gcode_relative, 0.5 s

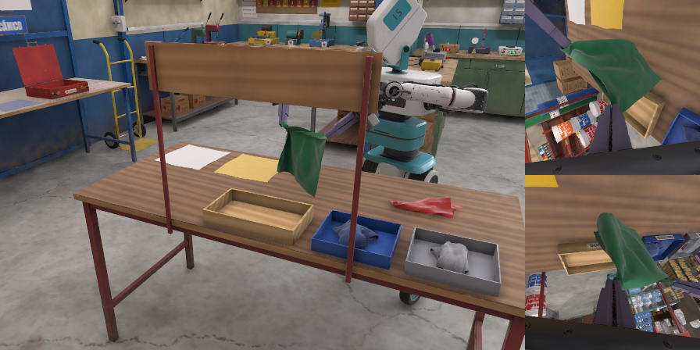R 677 -115 1085, 58 53 -62, -40 85 35, 3. L 677 113 1086, 60 -51 -61, -41 46 -79, 2. Base. Camera 1794 982 1523, -62 -68 -39, -74 68 0

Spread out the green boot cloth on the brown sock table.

T1 G91 G1 X-35.8 Y0.4 Z-39.6 A-1.3 B-0.8 C3.1 S5.1
T2 G91 G1 X-37.2 Y1.4 Z-38.9 A-1.1 B1.6 C-0.9 S4.6
